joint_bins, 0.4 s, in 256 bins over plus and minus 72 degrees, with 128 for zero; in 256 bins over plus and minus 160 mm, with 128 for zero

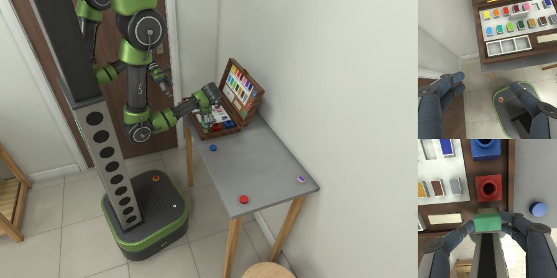R joints 1 -18 120 39 -91 108, 365 -158 867, 1 0 -100, -25 -97 0, 42, tips 0 -30 145, 12 30 147, -12 30 146. L joints 8 -31 133 43 -100 50, 333 154 912, 48 -13 -87, -47 -88 -12, 78, tips 0 48 145, 12 -47 147, -12 -47 146. Torso joints 679. Base. Camera -208 -986 1700, 43 59 -68, 82 -57 2

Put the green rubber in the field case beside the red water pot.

128 128 127 128 128 128 56 128 128 128 128 128 128 128 128 128 128 128 128 128 128 128 159 128 128 128 128 128 128 128 128 128 128 128 128 128
